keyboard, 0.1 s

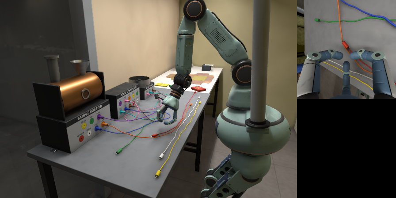R 62 467 929, -47 81 -36, 61 59 53, 20, tips 0 -18 133, 15 9 133, -16 9 133. Base. Camera 534, 0 34 94, 100 1 0

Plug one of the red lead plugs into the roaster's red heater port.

> d1 f1 s1
